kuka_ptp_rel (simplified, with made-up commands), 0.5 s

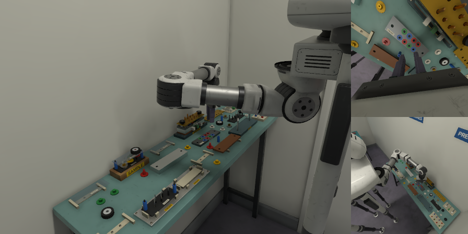R joints -39 96 89 123 85 88 43, 617 -156 902, 0 0 -100, 80 -60 0, 24. Torso joints 621. Base. Camera 85 733 1347, 59 -71 -39, -78 -62 -5

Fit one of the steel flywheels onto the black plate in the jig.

PTP_REL {A1 18.65, A2 -0.43, A3 1.15, A4 -15.43, A5 0.17, A6 0.51, A7 6.42}
SET_torso({t1 0.9})
